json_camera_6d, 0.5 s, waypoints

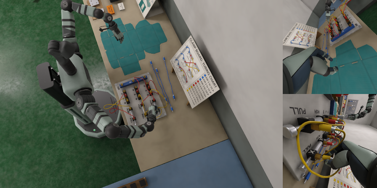R 118 109 1586, 65 -14 75, -39 -90 17, 1, tips 8 29 103, 13 48 106, 5 38 52, -8 36 47. L -172 -410 1667, 3 34 94, -72 -64 26, 13, tips 12 -22 104, 13 -57 106, 6 -37 62, -8 -34 55. Base. Camera 2408, -4 -34 -94
{"right": {"position": [0.118, 0.109, 1.586], "rotation": [-0.649, 0.404, 0.645, -0.395, -0.903, 0.169], "gripper": 0.001, "thumb": [0.008, 0.029, 0.103], "index": [0.013, 0.048, 0.106], "middle": [0.005, 0.038, 0.052], "ring": [-0.008, 0.036, 0.047]}, "left": {"position": [-0.172, -0.410, 1.667], "rotation": [-0.693, 0.685, -0.226, -0.720, -0.643, 0.261], "gripper": 0.013, "thumb": [0.012, -0.022, 0.104], "index": [0.013, -0.057, 0.106], "middle": [0.006, -0.037, 0.062], "ring": [-0.008, -0.034, 0.055]}, "base": [0.000, 0.000, 0.000]}

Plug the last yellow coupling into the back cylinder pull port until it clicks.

{"right": {"position": [0.119, 0.114, 1.591], "rotation": [-0.640, 0.458, 0.617, -0.466, -0.870, 0.162], "gripper": 0.000, "thumb": [0.015, 0.050, 0.095], "index": [0.018, 0.024, 0.094], "middle": [0.005, 0.038, 0.053], "ring": [-0.008, 0.036, 0.047]}, "left": {"position": [-0.171, -0.410, 1.667], "rotation": [-0.693, 0.685, -0.226, -0.720, -0.644, 0.259], "gripper": 0.013, "thumb": [0.012, -0.022, 0.104], "index": [0.013, -0.058, 0.105], "middle": [0.005, -0.037, 0.062], "ring": [-0.008, -0.034, 0.055]}, "base": [0.000, 0.000, 0.000]}
